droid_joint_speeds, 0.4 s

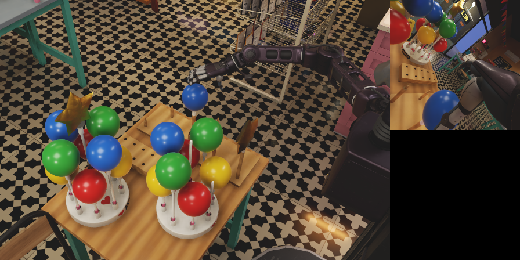R joints 81 48 -88 76 117 -31 -42, 641 -161 277, 30 24 -92, 60 71 38, 81, tips 13 -28 92, 18 106 93, 3 107 94, -10 107 91, -25 103 73. Torso joints 695. Base. Camera 110 759 1204, 35 -58 -74, -83 -56 4

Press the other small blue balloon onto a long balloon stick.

[-0.21, -0.12, 0.17, -0.38, 0.11, -0.02, -0.28, 0.00, 0.000, 0.000, 0.000, 0.000, 0.000, 0.000, 0.000, 0.000, 0.000, 0.000, 0.000, 0.000, 0.000, 0.000, 0.000, 0.000, 0.000, 0.000, 0.000]
